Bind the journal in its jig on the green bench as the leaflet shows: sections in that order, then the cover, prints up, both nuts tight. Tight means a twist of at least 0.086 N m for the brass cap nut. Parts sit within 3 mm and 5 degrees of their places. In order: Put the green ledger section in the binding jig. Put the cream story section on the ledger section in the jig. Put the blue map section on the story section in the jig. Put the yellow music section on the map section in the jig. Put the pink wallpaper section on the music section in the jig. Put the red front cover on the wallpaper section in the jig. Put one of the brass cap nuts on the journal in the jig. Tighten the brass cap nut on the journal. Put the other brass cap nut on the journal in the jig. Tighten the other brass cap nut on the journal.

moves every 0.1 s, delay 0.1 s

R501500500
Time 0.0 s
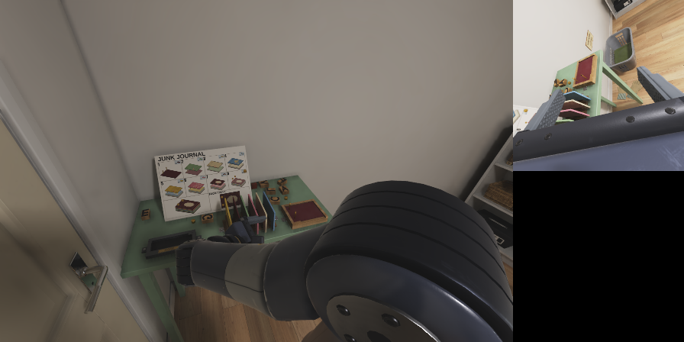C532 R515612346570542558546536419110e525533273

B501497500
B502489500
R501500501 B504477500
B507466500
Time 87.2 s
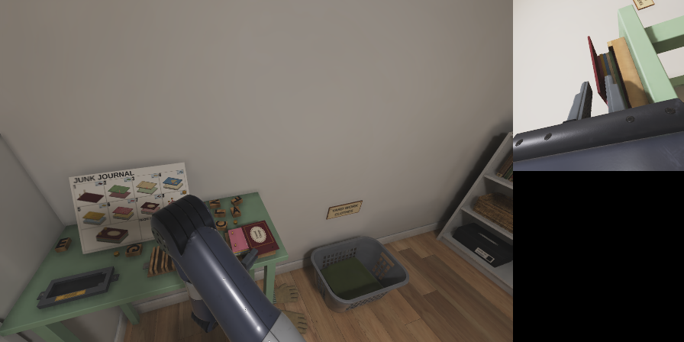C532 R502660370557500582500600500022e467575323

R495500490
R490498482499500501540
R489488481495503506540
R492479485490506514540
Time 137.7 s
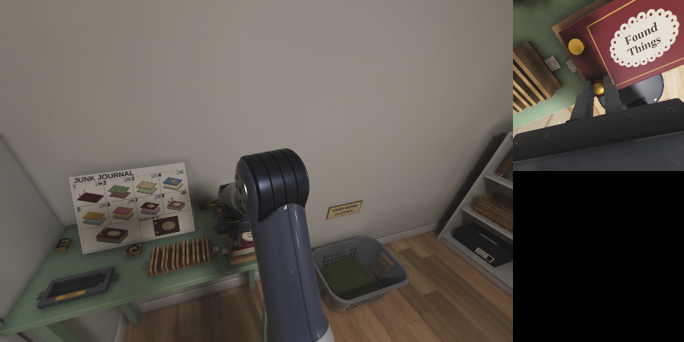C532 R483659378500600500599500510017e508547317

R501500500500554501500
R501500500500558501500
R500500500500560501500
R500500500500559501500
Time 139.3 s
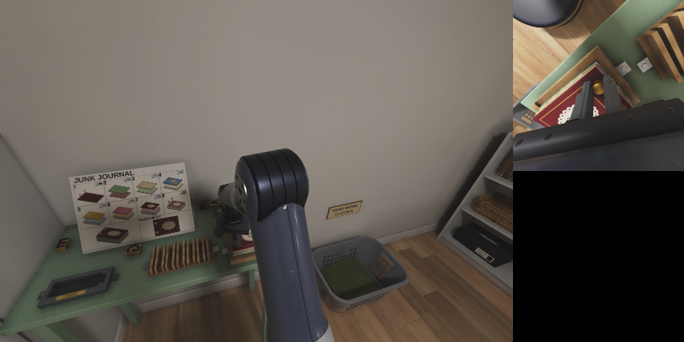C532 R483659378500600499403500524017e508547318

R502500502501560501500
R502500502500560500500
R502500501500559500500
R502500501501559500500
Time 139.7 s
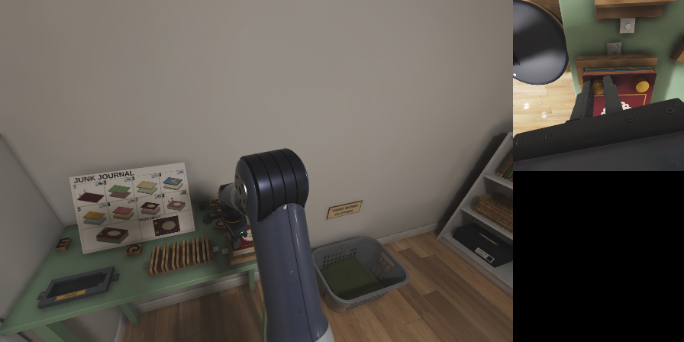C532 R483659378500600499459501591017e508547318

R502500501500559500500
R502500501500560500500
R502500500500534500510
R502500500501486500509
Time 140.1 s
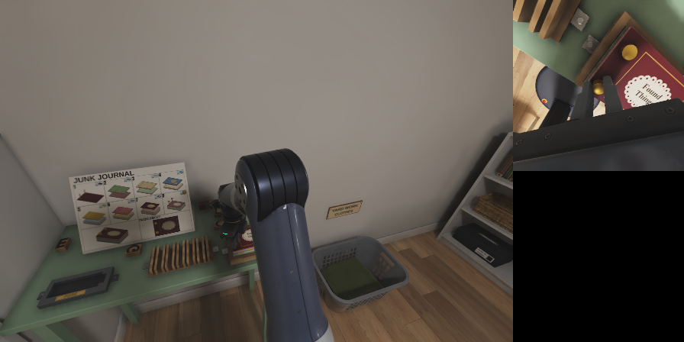C532 R483659378500600500541500591017e508547318

R502500500501452500500
R501499500500441500500
R501499500500440499500
R501499499501440499500
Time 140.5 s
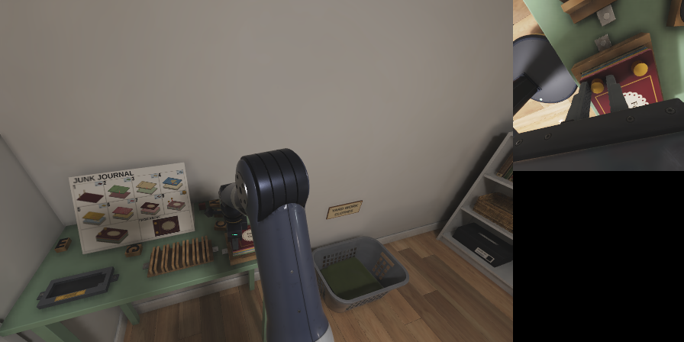C532 R483660378500600500474500597026e508547317

R500500499501441500500
R500500499500441500500
R501499500500439499500
R501499500500440499500
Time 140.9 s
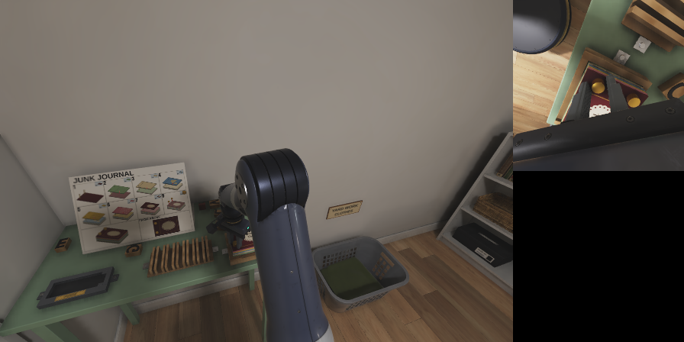C532 R483660378500600500409500541026e508547317

R500499499500441500500
R500500499500441500500
R501500500500440500500
R501500500500440500500
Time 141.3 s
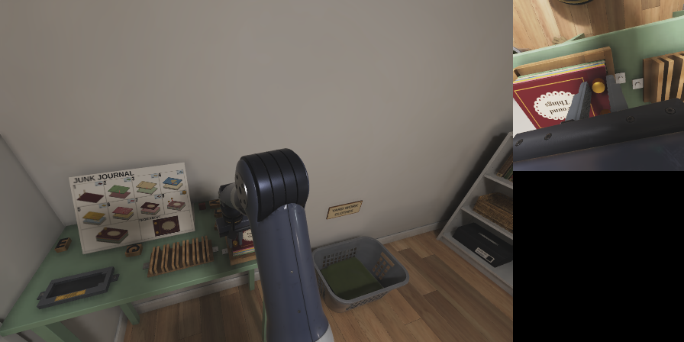C532 R483660378500600500412500453026e508547317

R501499499501441500500
R501499499501440499500
R501499499501440499500
R500500500500440500500
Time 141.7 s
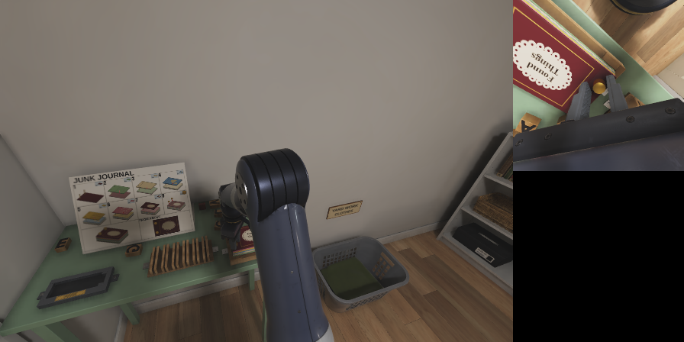C532 R483660378500600500481500402026e508547317

R501500500500441500500
R501499500501440499500
R501499499501440499500
R500499499500441500500
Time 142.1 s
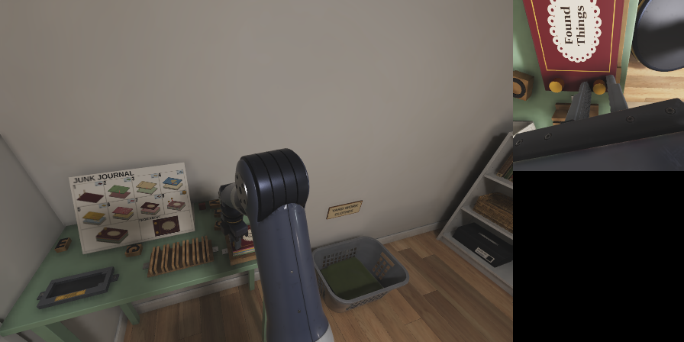C532 R483659378500600500565500424026e508547317

R500500499500440500500
R501500500500440500500
R501499500500454500474
R501499500501478500500
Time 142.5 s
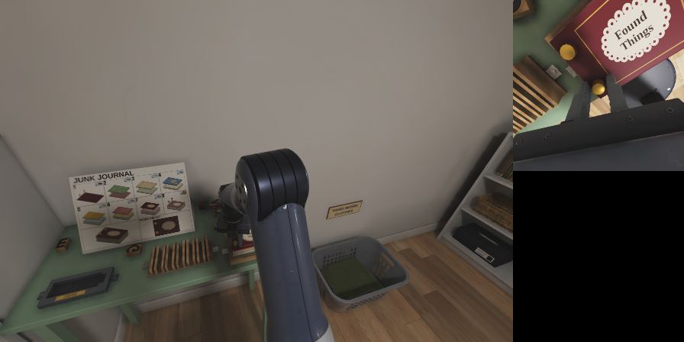C532 R483660378500600500600500502025e508547318

hold
R501500499500500500500
hold
hold
R501500499500525500500
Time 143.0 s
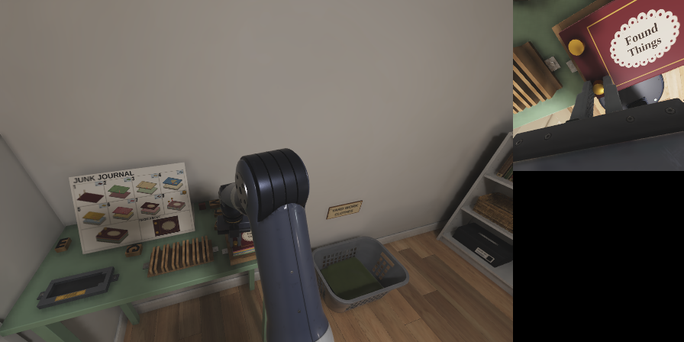C532 R483659378500600500599500513017e508547317

R501500499500550500500
R501500499500558501500
R500500499499559501500
R500500499499559501500
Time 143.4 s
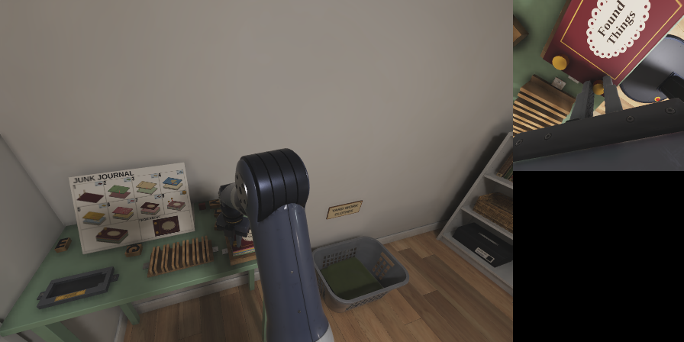C532 R483660378500600501589500455017e508546317

R500500500500561501500
R500500500500559501500
R500500500500559501500
R500500500500559501500
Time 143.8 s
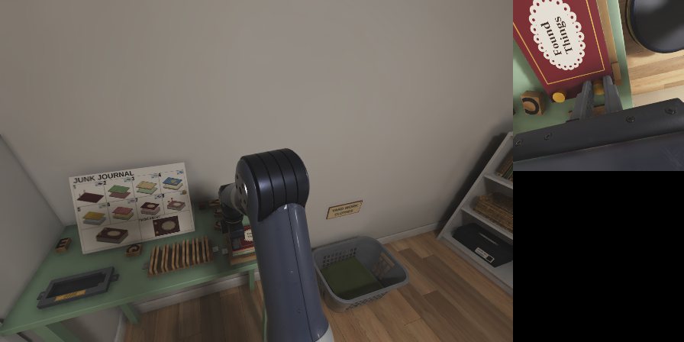C532 R483660378500600500520500402017e508547317

R500500501500560501500
R500500501500560501500
R500500501500560501500
R500500502500560501500
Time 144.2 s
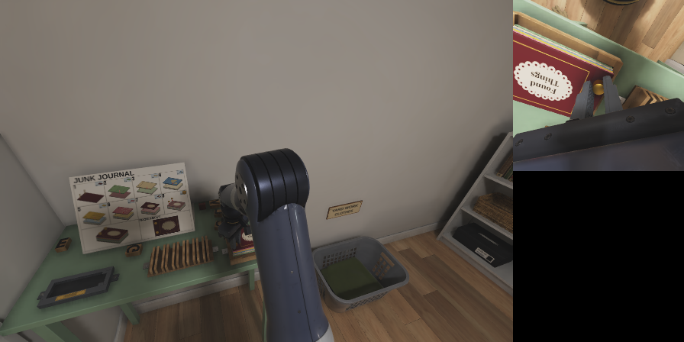C532 R483660378500600500436500423017e508547317

R500500502500560501500
R500500502500560501500
R501500502500560501500
R501500502500560501500
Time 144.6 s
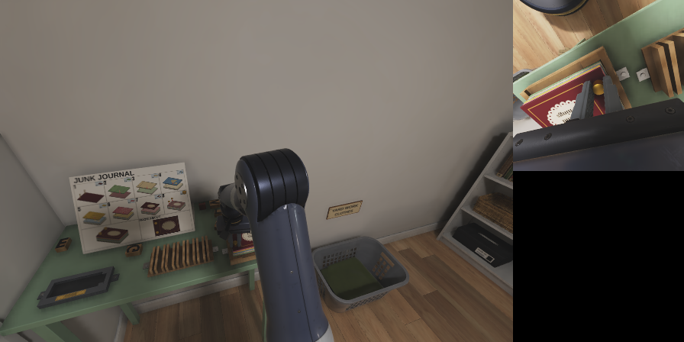C532 R483660377500600500400500501017e507547318

R501500502500560501500
R502500502501559500500
R502500502501560500500
R502500502500559500500
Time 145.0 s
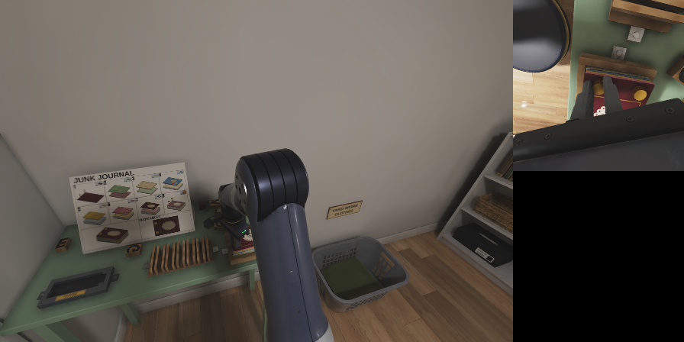C532 R483660378500600500440500580017e508547318

R502500501500559500500
R503500501500560500500
R503500500500551500510
R503500500500509500509
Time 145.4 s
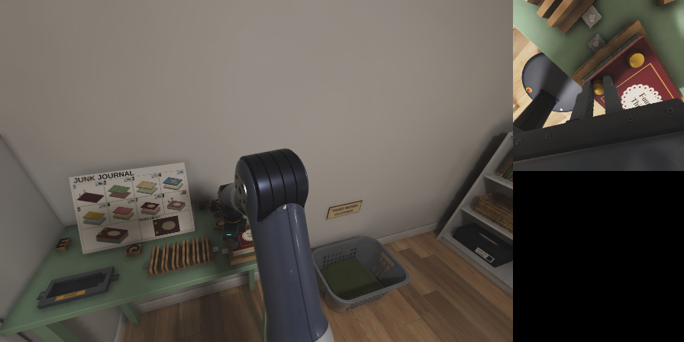C532 R483660378500600500534500594017e508547318

R502500500501465500500
R501499500501444500500
R500499499501440499500
R500499500500441499500
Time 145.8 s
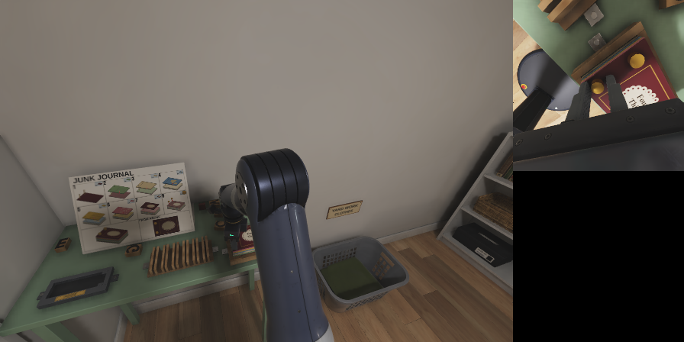C532 R483660378499600500496500600026e508547317

R500499500500441500500
R501500500500440500500
R501500499501440500500
R501499499501441499500
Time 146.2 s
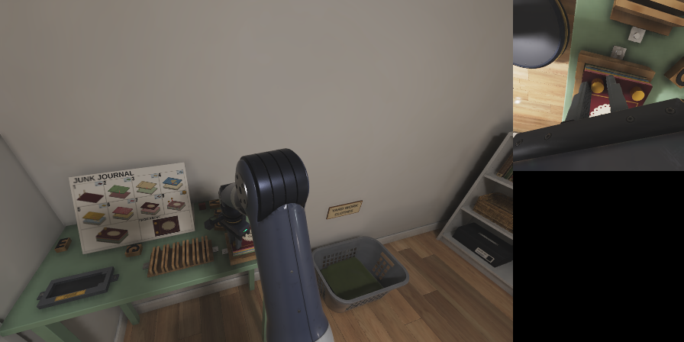C532 R483660378500600500414500550026e508547317

R501499499500440499500
R500500499500440499500
R501500500500441500500
R501499500500440500500
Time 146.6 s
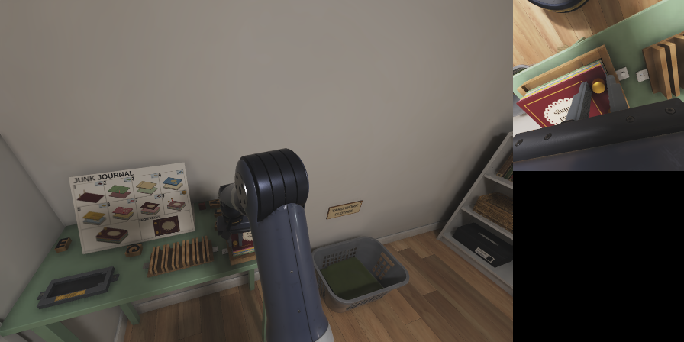C532 R483660378500600500403500474026e507547317

R501499500500440500500
R500499499501440500500
R501500499501440499500
R501500499501440499500
